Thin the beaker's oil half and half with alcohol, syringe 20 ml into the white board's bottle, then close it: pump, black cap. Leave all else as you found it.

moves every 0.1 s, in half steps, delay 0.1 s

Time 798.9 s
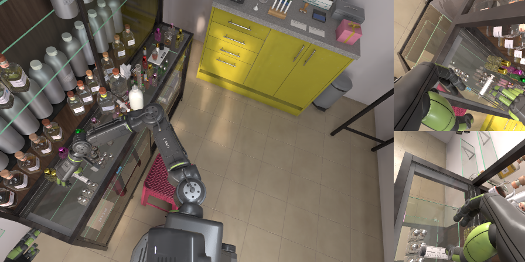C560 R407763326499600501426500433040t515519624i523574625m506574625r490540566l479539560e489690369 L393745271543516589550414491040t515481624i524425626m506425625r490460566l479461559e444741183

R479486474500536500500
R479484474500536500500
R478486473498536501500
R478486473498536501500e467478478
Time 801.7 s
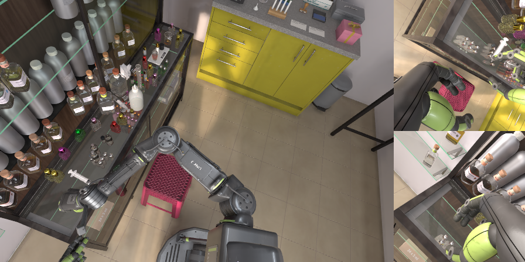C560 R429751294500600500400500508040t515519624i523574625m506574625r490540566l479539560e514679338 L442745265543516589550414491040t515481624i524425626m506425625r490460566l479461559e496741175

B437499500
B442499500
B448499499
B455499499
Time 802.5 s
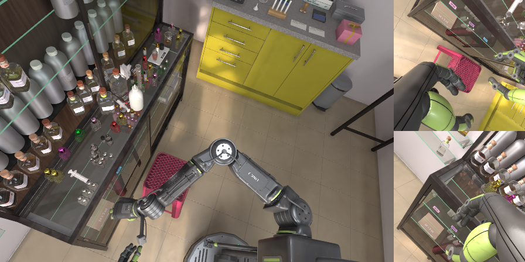C560 R471751288500600500400500508040t515519624i523574625m506574625r490540566l479539560e552680332 L483744259543516589550414491040t515481624i524425626m506425625r490460566l479461559e533741170

B499497500
B500492500
B498487500
B497482499
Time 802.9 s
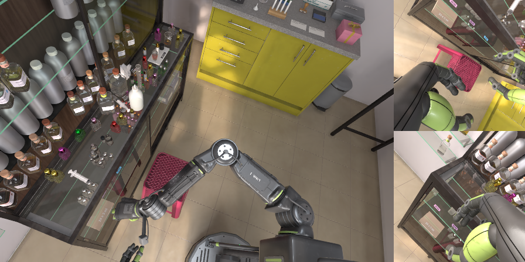C560 R471752289500600501400500508040t515519624i523574625m506574625r490540566l479539560e553679335 L482745260543516589550414491040t515481624i524425626m506425625r490460566l479461559e534741173

B495477499
B494472500
B494467500
B494463499
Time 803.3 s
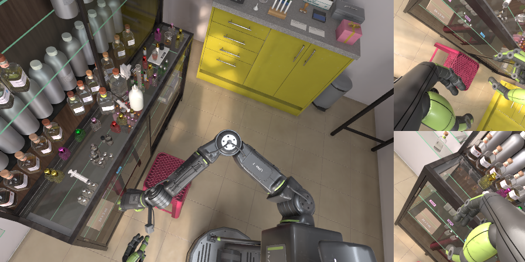C560 R476751300500600501400500508040t515519624i523574625m506574625r490540566l479539560e558679346 L488745271544516589550414491040t515481624i524425626m506425625r490460566l479461559e539741184

B493459499
B491455499
B491451500
B491448500
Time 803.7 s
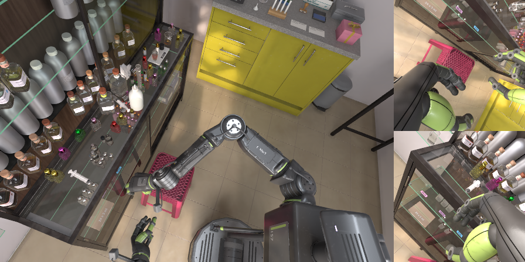C560 R482752318500600500400500509040t515519624i523574625m506574625r490540566l479539560e565679365 L494745289544516588550414491040t515481624i524425626m506425625r490460566l479461559e545741203

B490445499
B489442499
B489440499
B489438499
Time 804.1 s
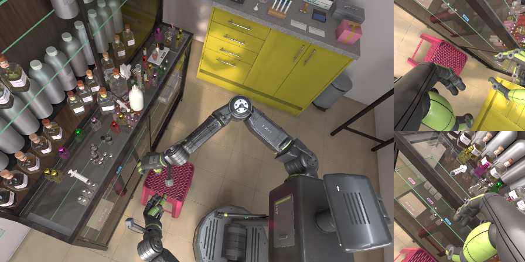C560 R491751342500600500400500509040t515519624i523574625m506574625r490540566l479539560e574679389 L503745313544516588550414491040t515481624i524425626m506425625r490460566l479461559e554741227

B488436499
B488434499
B488433499
B488433499
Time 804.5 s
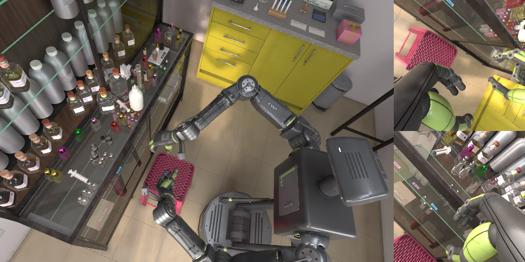C560 R501751370500600500400500509040t515519624i523574625m506574625r490540566l479539560e584679417 L513745340544516588550414491040t515481624i524425626m506425625r490460566l479461559e564741255

B488434499
B488434499
B488434499
B488435499
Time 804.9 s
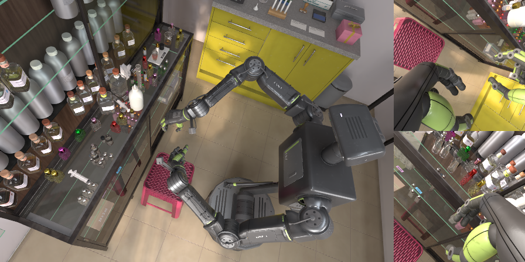C560 R512752398500600500400500510040t515519624i523574625m506574625r490540566l479539560e595679445 L524745369545516588550414491040t515481624i524425626m506425625r490460566l479461559e574741283

B489437499
B489439499
B489441499
B490444499
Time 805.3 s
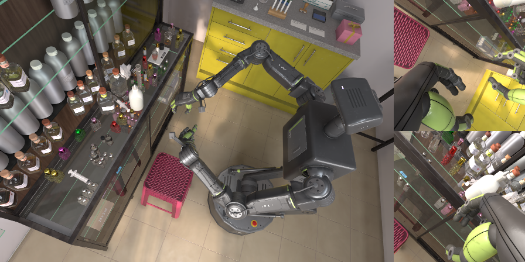C560 R522752425500600500400500510040t515519624i523574625m506574625r490540566l479539560e605679471 L534745396545516588550414491040t515481624i524425626m506425625r490460566l479461559e584741309

B490446499
B491450500
B492453500
B492457499
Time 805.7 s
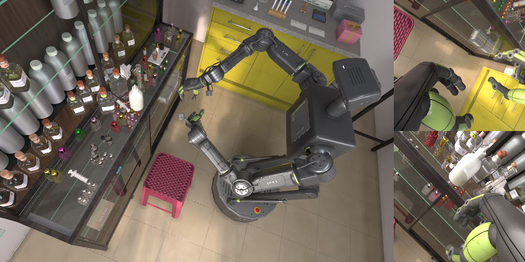C560 R531751447500600500400500510040t515519624i523574625m506574625r490540566l479539560e613679492 L542745418545516588550414490040t515481624i524425626m506425625r490460566l479461559e592741330

B493461499
B494466500
B495470500
B495475499
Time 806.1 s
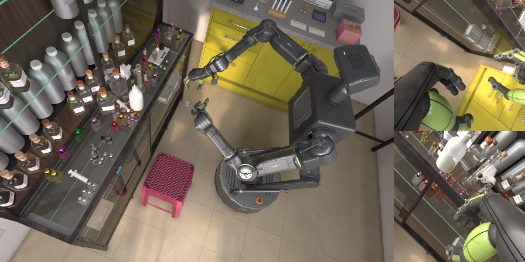C560 R537752463500600500401500510040t515519624i523574625m506574625r490540566l479539560e619679507 L548745434545516588550414490040t515481624i524425626m506425625r490460566l479461559e598741345

B496480499
B497485500
B498490500
B499495500
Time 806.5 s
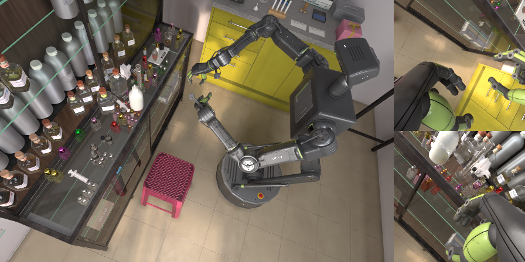C560 R540751471500600500401500510040t515519624i523574625m506574625r490540566l479539560e622679514 L551745442545516588550414490040t515481624i524425626m506425625r490460566l479461559e600741352

B502497500
B507493500
B513486500
B520479500
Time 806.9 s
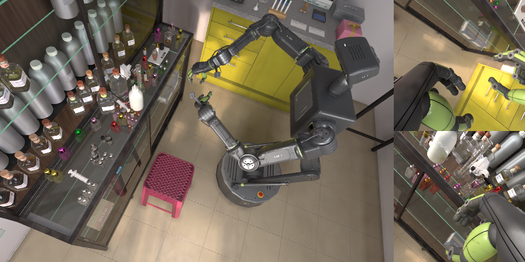C560 R539751473500600501401500510040t515519624i523574625m506574625r490540566l479539560e620679517 L550744443545516588550414490040t515481624i524425626m506425625r490460566l479461559e598741356

B527473500
B532467500
B537462501
B540459501
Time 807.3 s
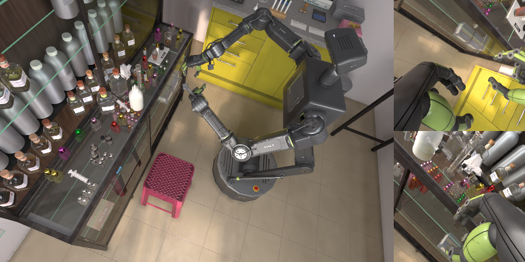C560 R527752491500600500401500510040t515519624i523574625m506574625r490540566l479539560e609680534 L538745462545516588550414490040t515481624i524425626m506425625r490460566l479461559e587741372

B543456500
B546453500
B548451500
B547451500
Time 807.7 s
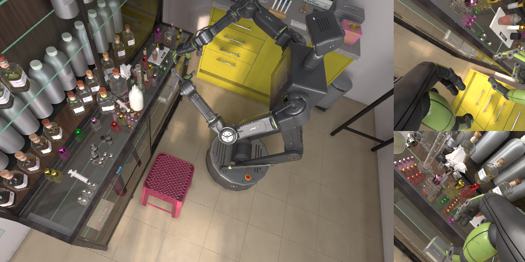C560 R514751511500600500401500510040t515519624i523574625m506574625r490540566l479539560e593679557 L525744482545516588550414490040t515481624i524425626m506425625r490460566l479461559e572741396

B546452500
B545454500
B543457500
B539460500
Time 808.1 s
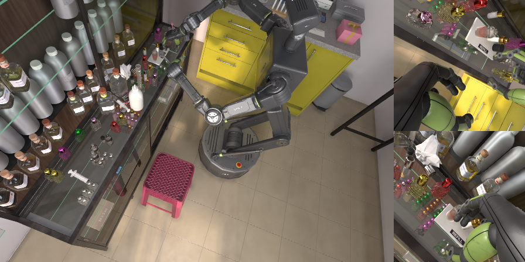C560 R497752536500600500401500510040t515519624i523574625m506574625r490540566l479539560e578679581 L509745507545516588550414490040t515481624i524425626m506425625r490460566l479461559e556741419

B535464500
B530469500
B524476500
B517482501
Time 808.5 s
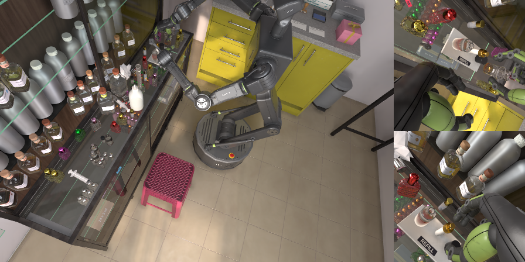C560 R486752554500600500401500510040t515519624i523574625m506574625r490540566l479539560e567679597 L497745524545516588550414490040t515481624i524425626m506425625r490460566l479461559e545741435

B511488500
hold
hold
hold
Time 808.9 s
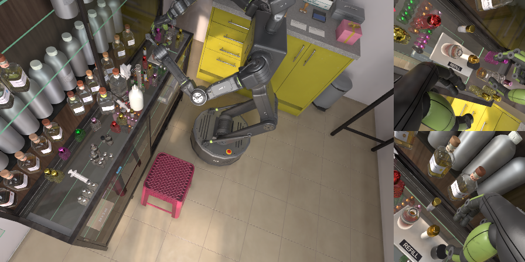C560 R483752559500600500401500510040t515519624i523574625m506574625r490540566l479539560e565679601 L494745529545516588550414490040t515481624i524425626m506425625r490460566l479461559e543741439

hold
hold
hold
hold
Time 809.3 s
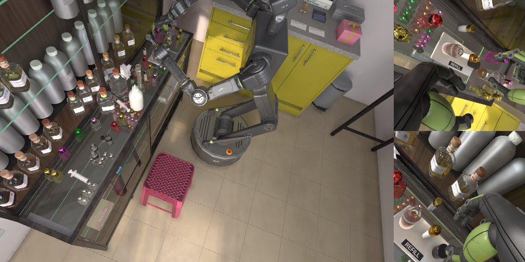C560 R483751558500600500401500510040t515519624i523574625m506574625r490540566l479539560e565679601 L494745528545516588550414490040t515481624i524425626m506425625r490460566l479461559e543741439

hold
hold
hold
R491498486 L502500499500498504500t500505500i500496500m500495500
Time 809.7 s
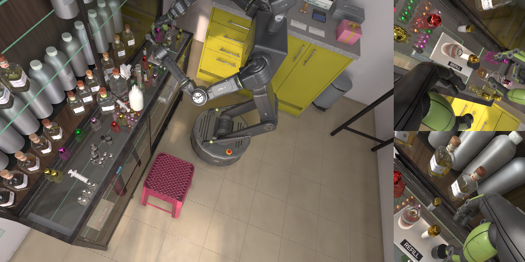C560 R483751558500600500401500510040t515519624i523574625m506574625r490540566l479539560e565679601 L494745529545516588550414490040t515481624i524425626m506425625r490460566l479461559e543741439

R482498475500498500500 L499504498497494508500
R479498470 L498510496493488514500
R481498474500498500500 L496514495492482521500
R490498483 L496516497490480527500
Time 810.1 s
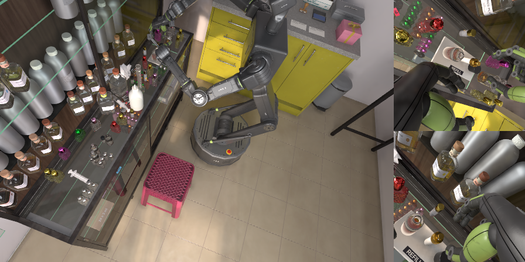C560 R479752553500600500400500509040t515519624i523574625m506574625r490540566l479539560e561680596 L493747528538523590557418497049t515485624i524421626m506421626r490460566l479461559e545743436

L496516497489480527500
L497518499489480529500
L497520499491478528500
L496518497490478527500
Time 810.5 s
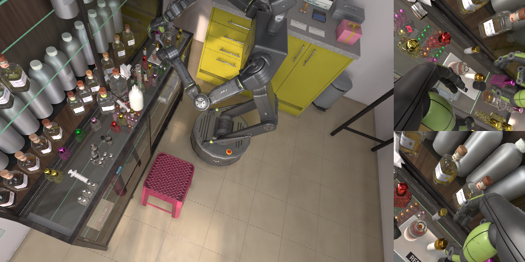C560 R478752552500600500400500509040t515519624i523574625m506574625r490540566l479539560e560681595 L491752528517536592573433512049t515485624i524421626m506420626r490460566l479461559e550747433

L495518498490478527500
L495520498491478528500
L496520500489480529500
L495518498489480527500
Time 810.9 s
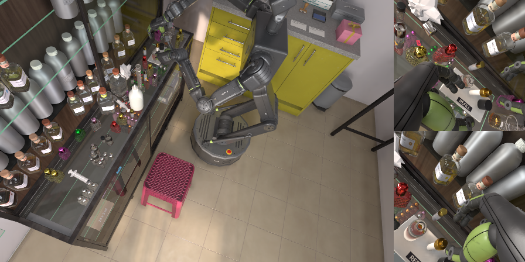C560 R478752552500600500400500509040t515519624i523574625m506574625r490540566l479539560e560681595 L489757528494544590582451529049t515485624i524421626m506420626r490460566l479461559e555752434

L496520500489478527500
L496520500491478528500
L496520500491478528500
L495520498489478529500e526520523
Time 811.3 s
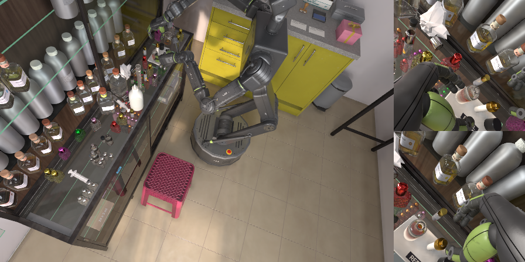C560 R478752552500600500400500509040t515519624i523574625m506574625r490540566l479539560e560681595 L486762527468547582584474547049t515485624i524421626m506420626r490460566l479461559e561758438

L495522498489478529500e524518524
L495520498490478527500
L495518498491480524500
L497514499493486519500
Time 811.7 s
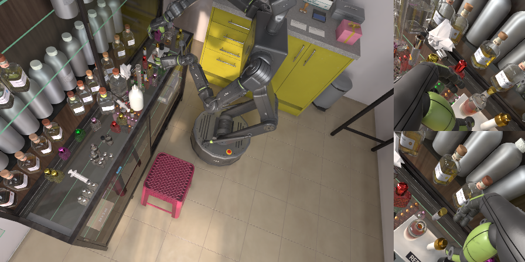C560 R478752552500600500400500509040t515519624i523574625m506574625r490540566l479539560e560681595 L484766527449544574580492560049t515485624i524421626m506420626r490460566l479461559e567762444

L499506498497492512500
L501502497498496505500
hold
hold
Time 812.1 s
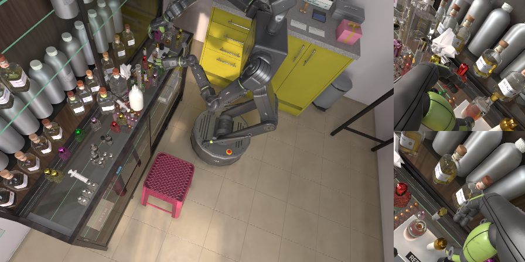C560 R478752552500600500400500509040t515519624i523574625m506574625r490540566l479539560e560681595 L484768527442542569577500564049t515485624i524421626m506420626r490460566l479461559e569762445

hold
R504504498
R506512499
R510526502
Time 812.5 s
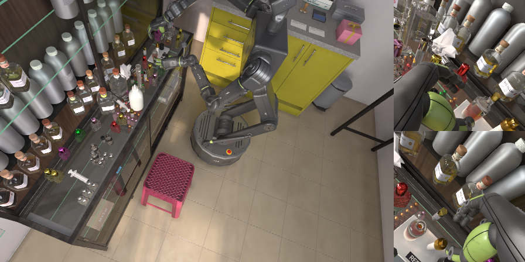C560 R478753552500600500400500509040t515519624i523574625m506574625r490540566l479539560e560682595 L484768527442543569577500564049t515485624i524421626m506420626r490460566l479461559e569762445

R512538503
R512542501e497516499
R507540501
R504536500
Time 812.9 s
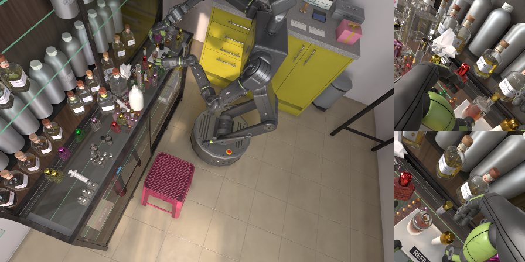C560 R480762553500600500400500509040t515519624i523574625m506574625r490540566l479539560e560685595 L484768527442542569577500564049t515485624i524421626m506420626r490460566l479461559e569762445

R504530500 L502498499
R504518498
R502512499
hold
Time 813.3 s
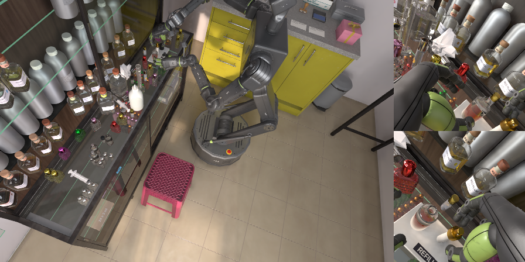C560 R480767553500600500400500509040t515519624i523574625m506574625r490540566l479539560e560689595 L484768527442543569577500564049t515485624i524421626m506420626r490460566l479461559e569762445

hold
Rt500505500i500496500m500495500
hold
Ri500496500
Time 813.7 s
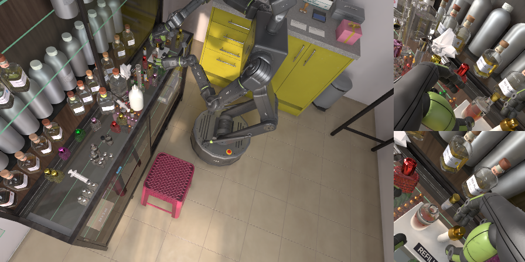C560 R480767553500600500400500509036t515521624i523573625m506572625r490540566l479539560e560689595 L484768527442543569577500564049t515485624i524421626m506420626r490460566l479461559e569762445

Rt500504500i500496500m500495500
Rt500503500i500496500m500495500
Rt500503500i500496500
Rt500504500i500496500m500495500
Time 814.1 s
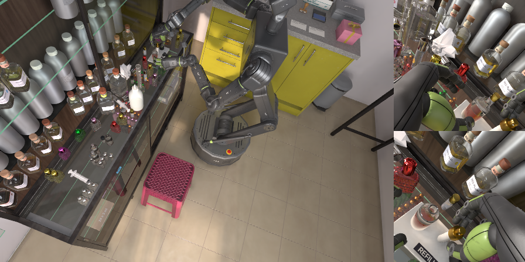C560 R480767553500600500400500509026t515526624i523568625m506566625r490540566l479539560e560689595 L484768527442543569577500564049t515485624i524421626m506420626r490460566l479461559e569762445

Ri500496500m500495500
Rt500504500i500496500m500495500
Rt500504500i500496500m500498500
Rt500499500i500496500m500501500
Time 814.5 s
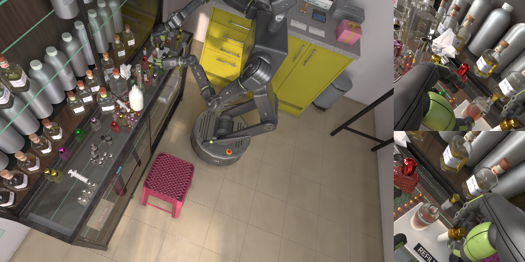C560 R480767553500600500400500509019t515529624i524563625m506562626r490540566l479539560e560689595 L484768527442543569577500564049t515485624i524421626m506420626r490460566l479461559e569762445

Rt500504499i500498500m500497499
Rt501515496i499494498m500491497r500500498l500500498
Rt502521493i499492496m500489495r500500497
Ri499492497l501500497
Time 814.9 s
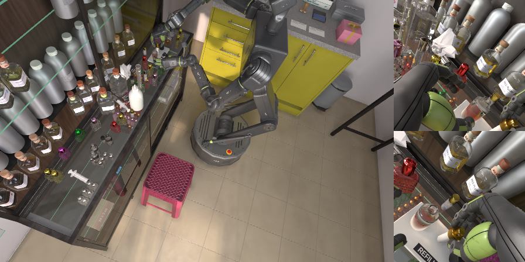C560 R480767553500600500400500509016t516530624i524562625m506561625r490540564l479539558e560689595 L484768527442543569577500564049t515485624i524421626m506420626r490460566l479461559e569762445

Rt501520493i498491497m500489495r500500497
Rt501519494r500500497l501501497 L500498500
R503492496i498490497 L496502506
R503486496r500500497l500500498 L491508513
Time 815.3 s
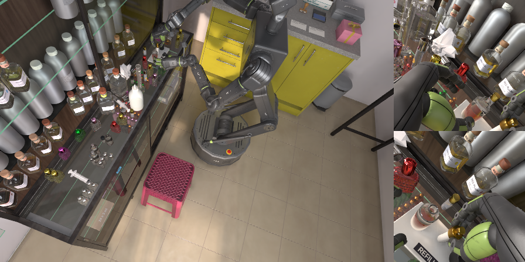C560 R480767553500600500400500509015t516531624i523562625m507561625r490540561l479540556e560688595 L483768527442543569577500564049t515485624i524421626m506420626r490460566l479461559e568762446

R502476499l500500498 L482516524
R502466499r500501497l500500498 L476522533
R502458499 L474520534
R502456499r500501498l500501498 L478516528
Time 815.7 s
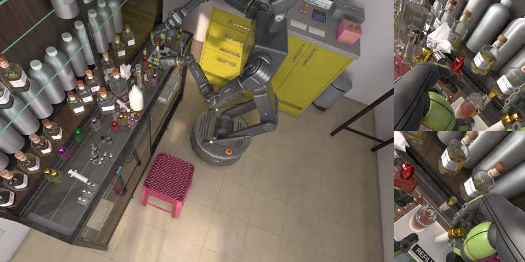C560 R480761553500600500400500509015t516531624i524561625m507561625r490541558l479540553e561685596 L478773534442542569577500564049t515485624i524421626m506420626r490460566l479461559e566760454

R503450496e504470500 L487510519
R503448496 L492504511t500494500i500505500m500505500
R502446495500502500500r500501499l500501499 L497500504
R499450489500504500500 Lt500494500i500505500m500505500
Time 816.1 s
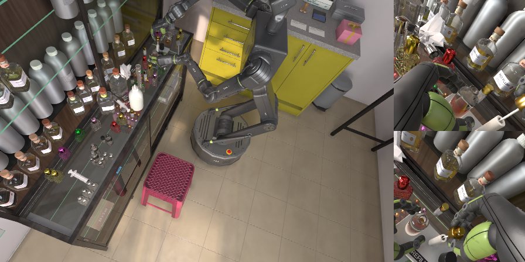C560 R480750553500600500400500509015t516531624i524561625m507561625r490541557l478541552e562679597 L475775538442543569577500564042t515482624i524425626m506424626r490460566l479461559e565759457

R495466471500514500500 Lt500496500i500506500m500505500
R491484451500524500500r499501499 Lt500496500i500506500m500505500
R491498442500528500500e464496437 Li500506500m500505500
R491500447500526500500e470496441 Lt500496500i500506500m500506500
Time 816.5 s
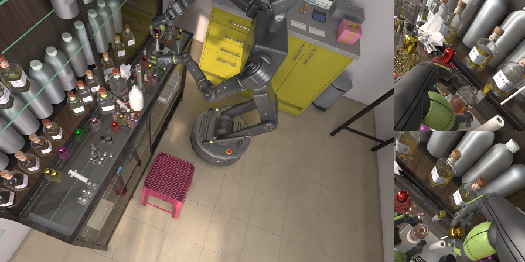C560 R478746544500600500403500524015t516531624i524561625m507561625r490543556l478542551e557677588 L475775538442543569577500564032t515478624i524431626m506429626r490460566l479461559e565759457

R494498463500520500500 Lt500501500i500506500m500501500
R499500478500512500500 Lt500493499i499503499m500503499r500500499
R502500490 Lt501482496i498507498m500507497r500500497l500500498
Lt503471491i498511496m500512495
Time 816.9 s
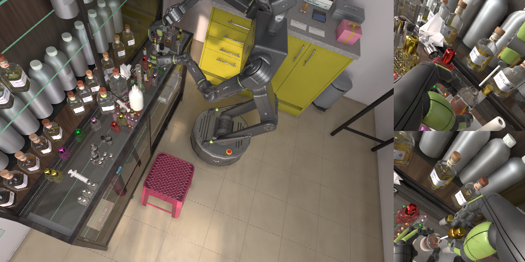C560 R477747539500600500406500534015t516531624i524561625m507561625r490543556l478542551e554677582 L475775538442543569577500564031t515478625i524433626m506431626r490460566l479461559e565759457

Lt503471491i498513496m500513495r500500497l500500497
Lt503471490i498515495m499515494r500500497
Lr500500497l501499498
Lr500500497l501499498
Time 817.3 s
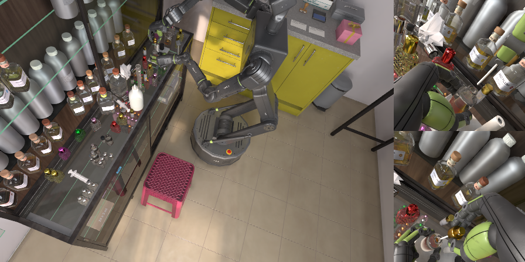C560 R477747539500600500406500534015t516531624i524561625m507561625r490543556l478542551e554677582 L475775538442543569577500564028t515475624i523434625m506431625r490460562l479460556e565759457

Lr500500497l501499498
R504502498
R503506496503502501500 Lt502472491r500499497l500500498
R503508496t502520493
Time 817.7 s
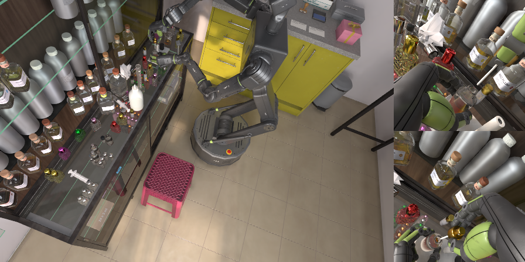C560 R477747539500600501406500534015t516531624i524561625m507561625r490543556l478542551e554677581 L475775538442543569577500564028t515475624i523434625m506431625r490460559l479459553e565759457

R503508496
R503510496 Lm500514495r499499499l500499498
R504510498
R504508498
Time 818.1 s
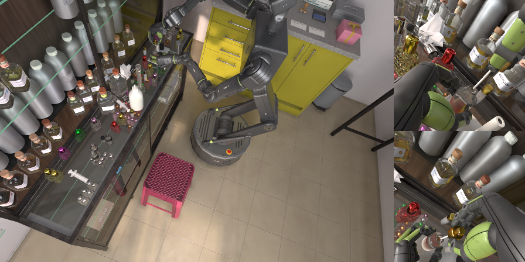C560 R477750539500600501406500535015t516531624i524562625m507561625r490543556l478542551e553679581 L475775538442543569577500564028t515475624i523434625m506431625r490459557l479459552e565759457

R502508499 Lr500499499
R502508499
R502508499
R502510499499500498500
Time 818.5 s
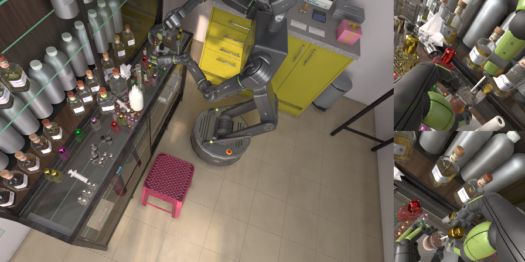C560 R477752539500600501406500535015t516531624i524562625m507561625r490543556l478542551e553680581 L475775538442543569577500564028t515475624i523434625m506431625r490458556l478458551e565759457

R500510500498500496500
R499508498496498495500
R499508498496500495500
R501508502497500495500
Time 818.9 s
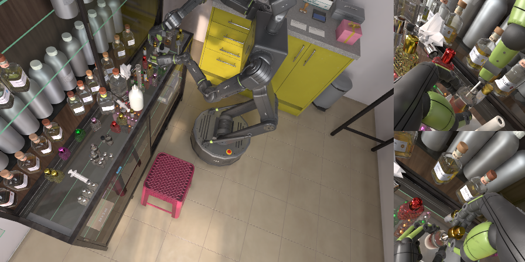C560 R477754539503600499406503534015t516531624i524562625m507561625r490543556l478542551e553682581 L475775538442543569577500564028t515475624i523434625m506431625r490458556l478458551e565759457

R500508500497500495500
R498508501496500495500
R500508500496500495500
R501508502497500495500
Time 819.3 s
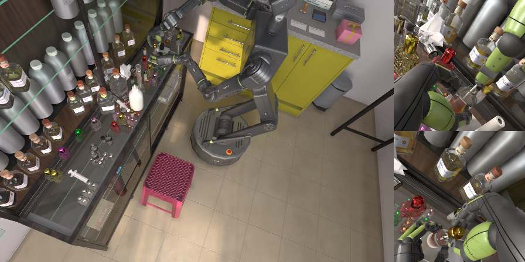C560 R477757539507600496406508534015t516531624i524562625m507561625r490543556l478542551e552684581 L475775538442543569577500564028t515475624i523434625m506431625r490458556l478458551e565759457

R498508501497500495500
R500510500497500495500
R500510500497500495500
R502510499
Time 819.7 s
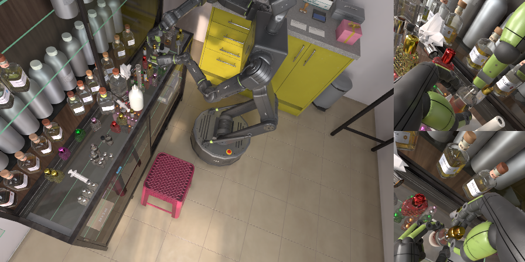C560 R476759539511599494407513534015t516531624i524562625m507561625r490543556l478542551e552687580 L475775538442543569577500564028t515475624i523434625m506431625r490458556l478458551e565759457

R502508499497500499500
R502508499
R502508499500500500500e497504493
R504508498e496500491
